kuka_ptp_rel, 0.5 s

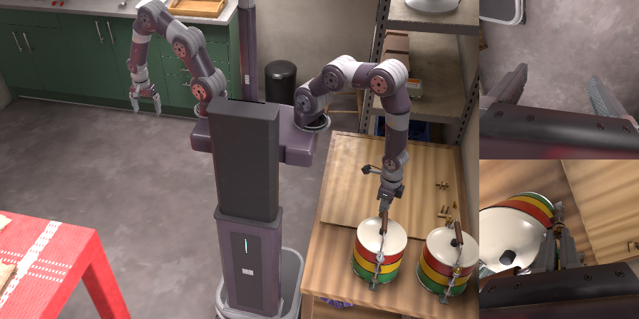R joints 120 37 23 110 -2 8 -14, -105 -476 197, -1 -1 -100, 97 -24 -1, 10. L joints 72 25 27 104 0 24 -72, 172 528 267, 0 0 -100, 0 100 0, 94. Torso joints 885. Base. Camera -1248 -347 1396, 71 24 -67, 27 -96 -5

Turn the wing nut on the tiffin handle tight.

R: PTP_REL {A1 -0.07, A2 -1.19, A3 2.33, A4 -1.41, A5 -0.83, A6 0.15, A7 58.08}
R: GRIP(9.9)
